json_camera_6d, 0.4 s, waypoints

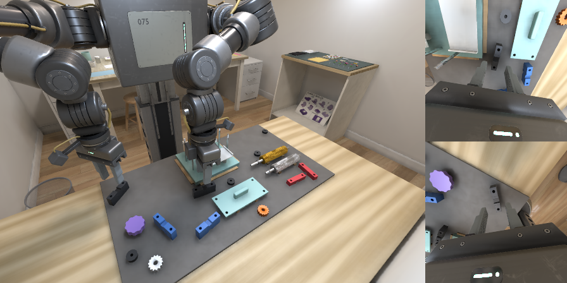R -281 98 542, -1 80 60, -95 -19 24, 40. L -26 92 553, -2 81 59, 42 54 -73, 40. Base. Camera 497, 1 -80 -59
{"right": {"position": [-0.281, 0.098, 0.542], "rotation": [-0.310, 0.565, -0.764, -0.951, -0.195, 0.242], "gripper": 0.040}, "left": {"position": [-0.026, 0.092, 0.553], "rotation": [0.906, -0.238, 0.349, 0.422, 0.540, -0.728], "gripper": 0.040}, "base": [0.000, 0.000, 0.000]}

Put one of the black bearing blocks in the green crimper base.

{"right": {"position": [-0.281, 0.098, 0.542], "rotation": [-0.311, 0.565, -0.764, -0.950, -0.195, 0.242], "gripper": 0.040}, "left": {"position": [-0.027, 0.136, 0.586], "rotation": [0.907, -0.245, 0.344, 0.422, 0.548, -0.723], "gripper": 0.040}, "base": [0.000, 0.000, 0.000]}
